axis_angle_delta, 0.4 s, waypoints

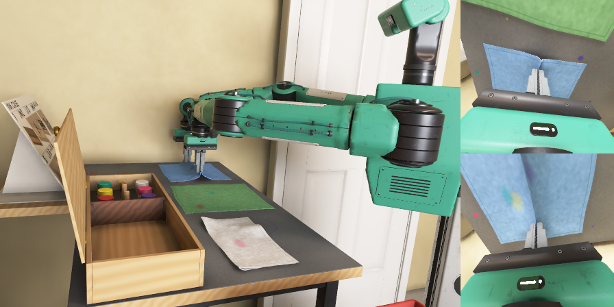R 819 -200 34, 0 0 -100, 73 68 0, 2. L 705 -79 35, 0 0 -100, 73 68 0, 2. Base. Camera 150 1051 351, 35 -91 -20, -93 -37 6

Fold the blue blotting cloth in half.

right position: 0.4 1.0 3.6; rotation: -0.04 1.00 0.04 0.1; gripper: 0.4
left position: 0.5 0.9 3.7; rotation: 0.00 0.99 0.12 0.1; gripper: 0.4
